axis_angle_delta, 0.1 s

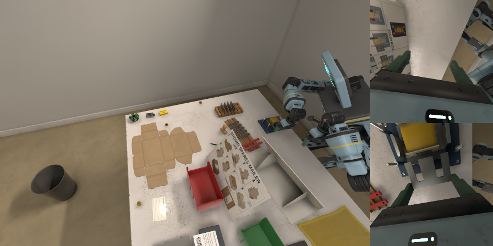R 429 97 62, 9 -17 -98, -88 -48 0, 96. L 340 316 223, -1 -1 -100, -88 -48 1, 100. Base. Camera 897 1072 1107, 18 -63 -75, -97 -24 -3

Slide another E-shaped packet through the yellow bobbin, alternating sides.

right position: 0.2 -0.3 -0.7; rotation: 0.55 0.69 -0.47 1.0; gripper: 8.2
left position: 0.0 0.0 0.0
